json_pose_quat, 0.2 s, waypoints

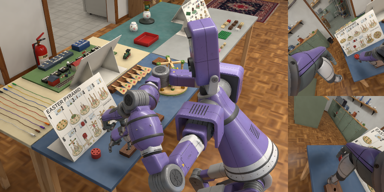R 446 225 93, 2 1 -100, 79 61 2, 52, tips 15 1 125, 15 92 126, 6 44 74, -10 40 66. L 382 359 342, 0 0 -100, -100 -4 0, 24, tips 15 -19 124, 15 -75 126, 6 -43 74, -10 -40 66. Base. Camera -115 1140 1167, 35 -74 -58, -90 -43 0
{"right": {"position": [0.446, 0.225, 0.093], "rotation": [0.006, 0.441, 0.897, 0.011], "gripper": 0.052, "thumb": [0.015, 0.001, 0.125], "index": [0.015, 0.092, 0.126], "middle": [0.006, 0.044, 0.074], "ring": [-0.010, 0.040, 0.066]}, "left": {"position": [0.382, 0.359, 0.342], "rotation": [0.001, -0.721, 0.693, 0.000], "gripper": 0.024, "thumb": [0.015, -0.019, 0.124], "index": [0.015, -0.075, 0.126], "middle": [0.006, -0.043, 0.074], "ring": [-0.010, -0.040, 0.066]}, "base": [0.000, 0.000, 0.000]}

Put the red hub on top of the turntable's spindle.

{"right": {"position": [0.447, 0.224, 0.092], "index": [0.015, 0.091, 0.126], "ring": [-0.010, 0.040, 0.065]}, "left": {"position": [0.383, 0.359, 0.342], "index": [0.014, -0.075, 0.125]}, "base": [0.044, 0.027, -0.043]}
